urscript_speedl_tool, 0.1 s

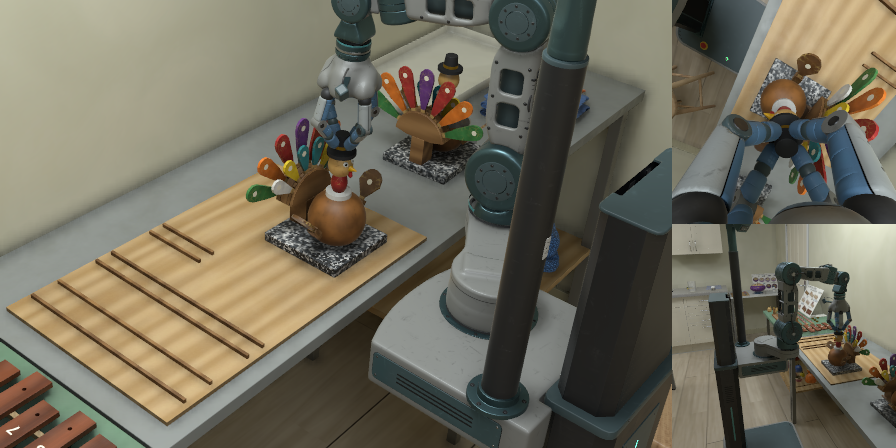R 64 866 1561, -3 100 0, -58 -2 82, 22, tips 0 -17 157, 21 0 155, 0 23 157, -20 0 156. Base. Camera 1114, 3 56 83, 100 -6 0

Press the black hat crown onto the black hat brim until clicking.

speedl(in_tool([-0.001, -0.001, 0.024, 0.00, 0.00, 0.00]), a=5)
rq_move(244)
set_thumb([0.000, 0.000, 0.000])
set_index([0.000, 0.000, 0.000])
set_middle([0.000, 0.000, 0.000])
set_ring([0.000, 0.000, 0.000])
set_base([0.000, 0.000, 0.00])
